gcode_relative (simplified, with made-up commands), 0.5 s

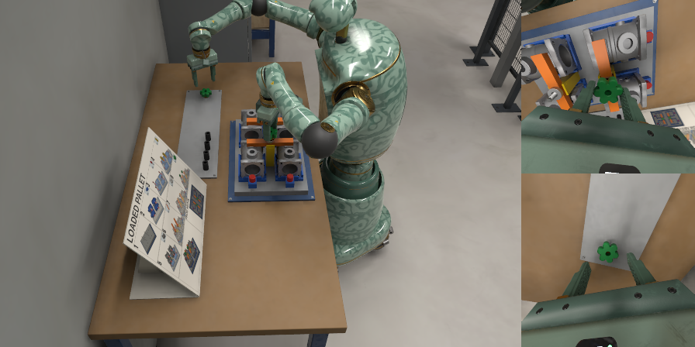R 613 -196 81, 0 -1 -100, 89 47 0, 66. L 367 232 163, -1 0 -100, 43 90 0, 46. Base. Camera 439 1333 1104, -3 -70 -72, -100 3 0

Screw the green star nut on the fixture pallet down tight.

T2 G91 G1 X-0.1 Y0.1 Z-0.4 A0.0 B-0.5 C-58.9 S35.8
